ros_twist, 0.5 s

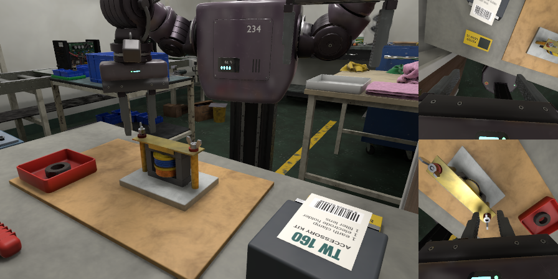R 490 -107 120, 0 0 -100, 63 -77 0, 34. L 451 210 251, 0 0 -100, 0 -100 0, 110. Base. Camera 916 186 288, -88 -32 -36, -34 94 -1

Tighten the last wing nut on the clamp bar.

right_twist: {linear: {x: 0.040, y: -0.052, z: 0.002}, angular: {x: 0.01, y: 0.00, z: 0.40}}
right_gripper: {position: 0.034}
left_twist: {linear: {x: 0.001, y: 0.001, z: -0.001}, angular: {x: 0.00, y: 0.00, z: 0.00}}
left_gripper: {position: 0.110}
cmd_vel: {linear: {x: 0.000, y: 0.000}, angular: {z: 0.000}}
